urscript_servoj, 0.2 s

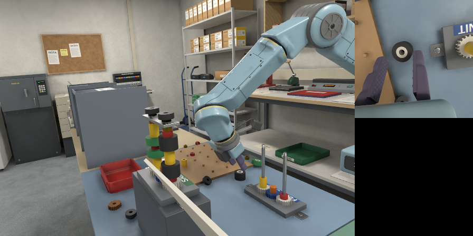R joints 9 55 -11 79 -26 90 -45, 555 -164 52, -50 1 -87, 0 100 1, 38. Torso joints 534. Camera 981 324 344, -42 -88 -22, -89 45 -8
servoj([0.1593, 0.9518, -0.2004, 1.3819, -0.4491, 1.5680, -0.7872])
rq_move(121)
set_torso([0.534])

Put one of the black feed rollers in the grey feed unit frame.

servoj([0.1654, 0.9725, -0.1973, 1.4103, -0.4250, 1.5030, -0.7631])
